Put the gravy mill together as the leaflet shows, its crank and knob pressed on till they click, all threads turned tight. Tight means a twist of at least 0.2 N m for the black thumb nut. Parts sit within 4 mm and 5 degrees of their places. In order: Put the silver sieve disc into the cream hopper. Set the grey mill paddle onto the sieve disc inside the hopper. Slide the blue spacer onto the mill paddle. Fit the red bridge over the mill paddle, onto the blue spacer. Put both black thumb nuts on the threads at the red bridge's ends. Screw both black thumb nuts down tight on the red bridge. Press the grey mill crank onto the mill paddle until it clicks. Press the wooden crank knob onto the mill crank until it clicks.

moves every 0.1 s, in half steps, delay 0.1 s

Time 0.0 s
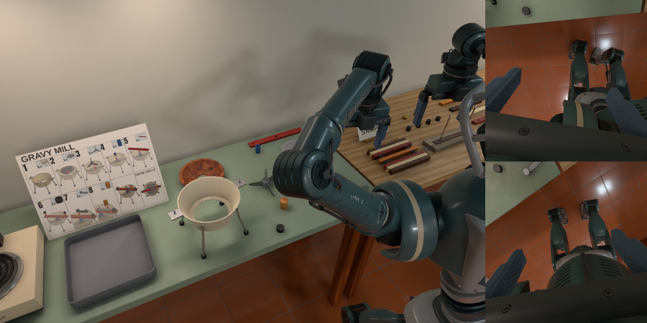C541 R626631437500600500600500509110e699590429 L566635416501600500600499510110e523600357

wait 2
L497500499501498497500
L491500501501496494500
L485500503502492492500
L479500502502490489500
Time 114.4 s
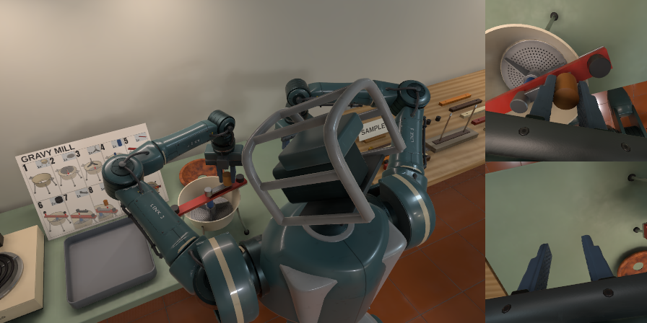C541 R534670454501600502411501455040e608620449 L482685441501600500599499490027e429627386

hold
L500496500501500502517
hold
hold
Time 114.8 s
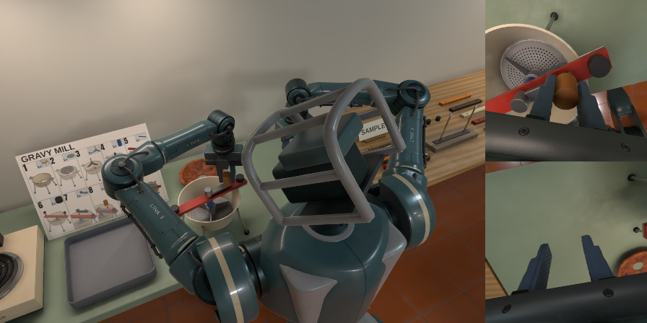C541 R534670454501600502411501455040e608620449 L482685441501600501600499490027e429627386

L501496502498500501500
hold
hold
L499502498
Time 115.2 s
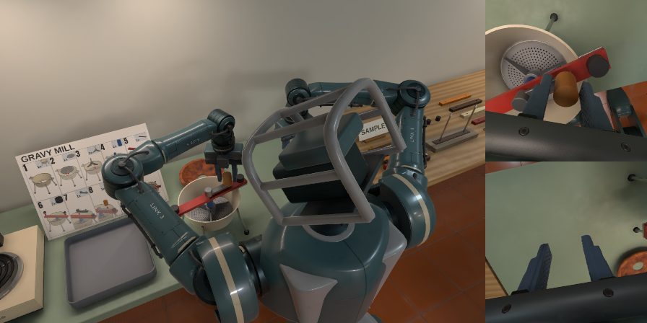C541 R535670454501600502411501455040e608620449 L482684441501600500600499490044e429626386

hold
L499500498
L500490500
L500476500
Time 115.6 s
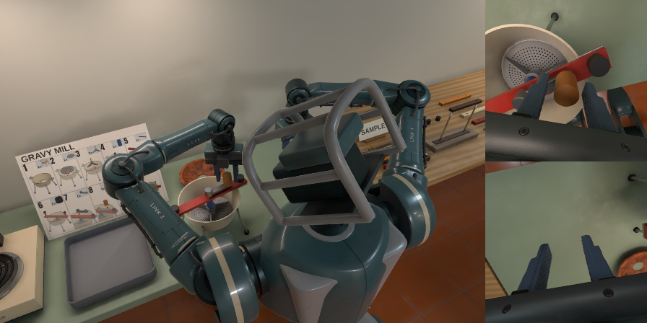C541 R535670454501600502411501455040e608620449 L482683441501600500600499490044e429626386

L502456499
L502438496
L508418483
L513412467e507456478
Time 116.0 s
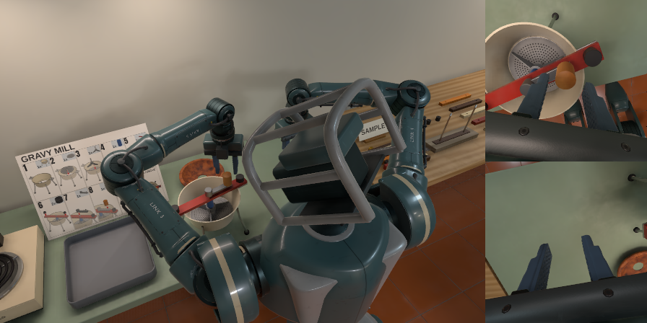C541 R534670454501600502411501455040e608620449 L483671439501600500600499490044e431621385

L521418452e505454472
L523432445
L518448456
L511460470
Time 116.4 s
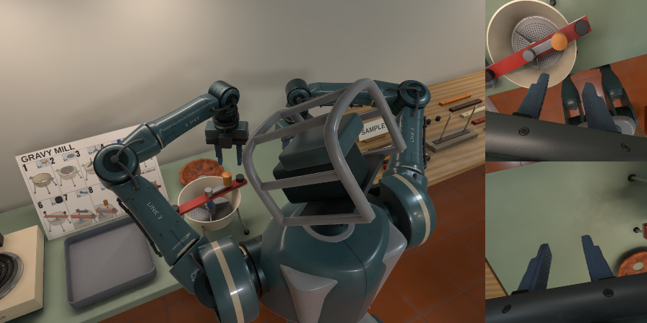C541 R535670454501600502411501455040e608620449 L487656430500600500600500490044e431613379

L506474484
L503484491
L502494496
hold
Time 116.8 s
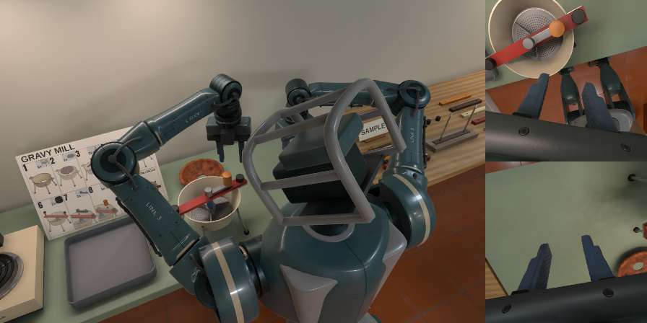C541 R535670454501600502411501455040e608620449 L488652427501600500600499490044e432611378

hold
hold
hold
hold
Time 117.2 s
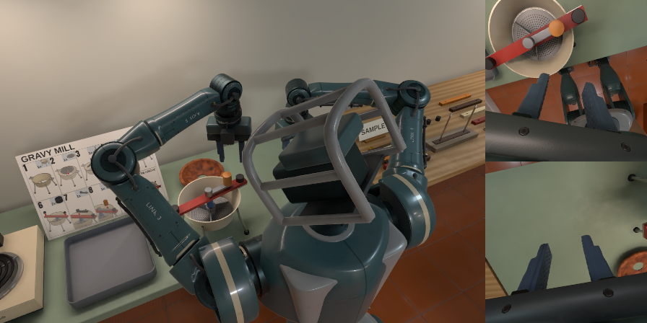C541 R535670454501600502411501455040e608620449 L488652427501600500600499490044e432611378

hold
hold
hold
hold
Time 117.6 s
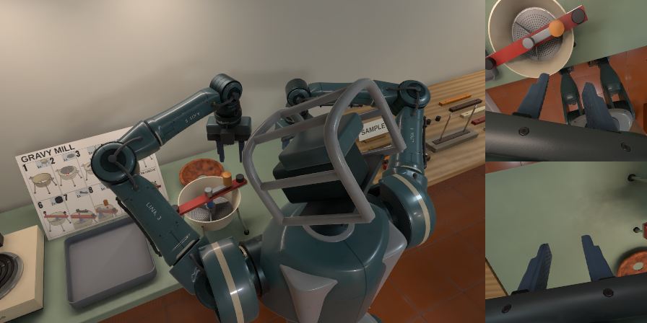C541 R535670454501600502411501455040e608620449 L488652427501600500600499490044e432611378

done
